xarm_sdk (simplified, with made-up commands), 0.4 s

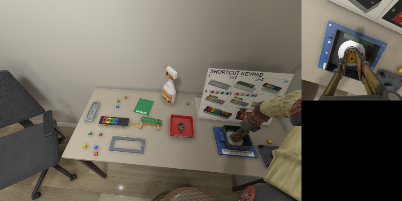R 551 -252 70, 0 0 -100, 50 -86 0, 26. Base. Camera 54 206 878, 62 14 -77, 22 -98 0
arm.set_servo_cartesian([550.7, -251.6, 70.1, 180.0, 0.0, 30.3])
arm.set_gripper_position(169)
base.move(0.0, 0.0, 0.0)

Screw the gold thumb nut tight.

arm.set_servo_cartesian([549.5, -251.8, 69.5, 180.3, -0.6, -12.1])
arm.set_gripper_position(235)
base.move(0.0, 0.1, 0.0)
